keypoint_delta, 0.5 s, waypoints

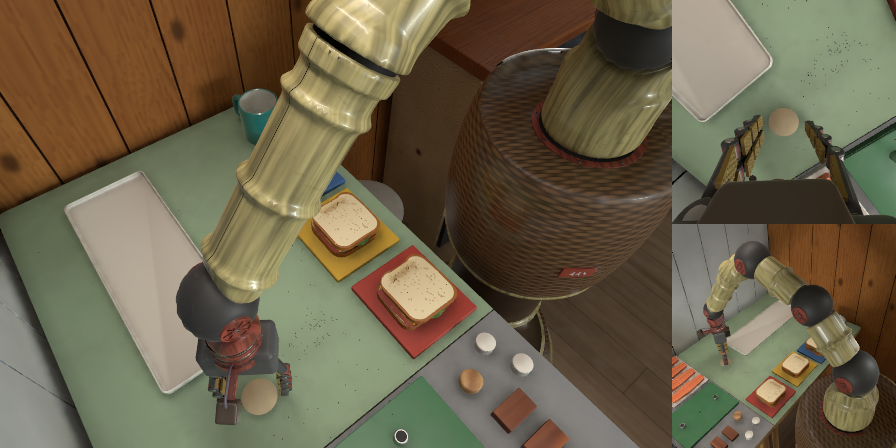R -121 712 225, 0 100 0, 100 0 4, 68. Base. Camera 759, 0 80 59, 100 0 0

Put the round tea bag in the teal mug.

R502528498515500500483501499 B500500500
